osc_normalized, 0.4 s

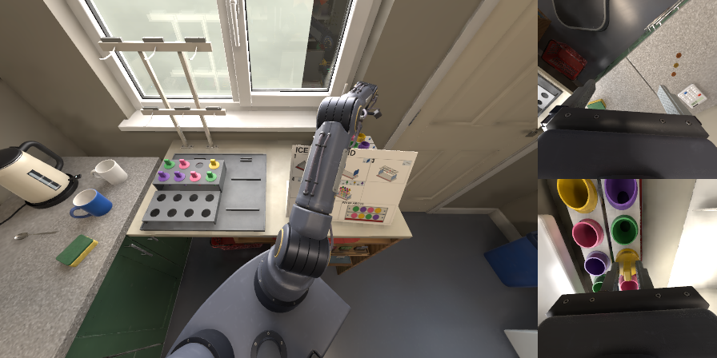R 239 -751 137, 0 0 -100, -71 70 0, 28. L 343 463 322, 0 0 -100, 0 100 0, 110. Base. Head -45 53. Camera 25 -54 689, 43 -43 -80, -70 -71 0

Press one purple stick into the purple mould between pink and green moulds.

[0.007, 0.014, 0.131, 0.000, 0.000, 0.000, 0.49, 0.000, 0.000, 0.000, 0.000, 0.000, 0.000, -1.00, 0.000, 0.000, 0.000, 0.000, 0.000]
